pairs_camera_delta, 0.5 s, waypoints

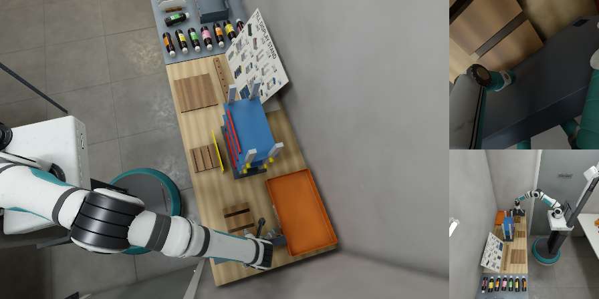R 96 383 839, -1 37 93, 26 90 -35, 45, tips 0 -31 147, 113 -36 129, 18 25 146, -18 25 147, -113 -36 129. Base. Camera 1026, 3 -31 -95

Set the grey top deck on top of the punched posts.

position x=+0 y=+7 z=+21 rotation rx=-0.5 ry=+0.2 rz=-0.1 grip=-14 thumb thumb_x=+0 thumb_y=+8 thumb_z=+0 index index_x=+0 index_y=+0 index_z=+0 middle middle_x=-4 middle_y=-6 middle_z=+0 ring ring_x=+5 ring_y=-6 ring_z=+0 little little_x=+1 little_y=+0 little_z=+1 | base forward=+0 left=+0 turn_left=+0.0
